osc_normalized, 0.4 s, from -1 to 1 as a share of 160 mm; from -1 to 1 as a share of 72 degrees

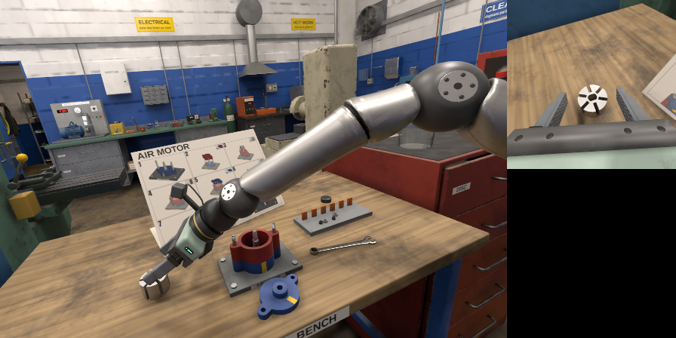R 790 -332 70, 82 -11 -56, -13 -99 0, 76. Base. Camera 623 102 377, -11 -95 -29, -98 15 -11

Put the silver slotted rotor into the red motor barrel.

[0.083, -0.014, -0.133, 0.000, 0.000, -0.007, -0.39, 0.000, 0.000, 0.000]
